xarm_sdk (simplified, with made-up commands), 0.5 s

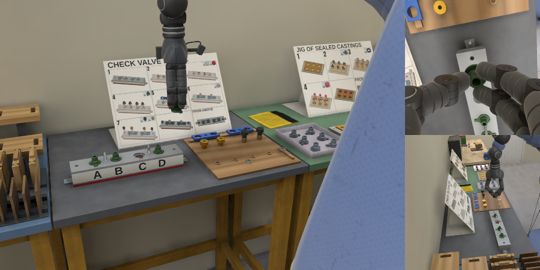R 702 -76 201, 0 -1 -100, -80 60 0, 4, tips 0 -14 176, 15 13 178, -15 12 178. Camera -52 579 520, 65 -65 -39, -71 -70 0
arm.set_servo_cartesian([702.0, -76.4, 200.8, -179.8, -0.4, -126.9])
arm.set_gripper_position(21)
arm.move_thumb(0.0, -13.9, 176.3)
arm.move_index(15.2, 13.2, 178.1)
arm.move_middle(-15.2, 11.7, 177.6)

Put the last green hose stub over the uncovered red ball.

arm.set_servo_cartesian([747.3, 14.9, 149.1, -179.4, 0.0, -133.4])
arm.set_gripper_position(0)
arm.move_thumb(0.0, -10.2, 175.1)
arm.move_index(15.2, 9.4, 176.9)
arm.move_middle(-15.2, 9.0, 176.7)
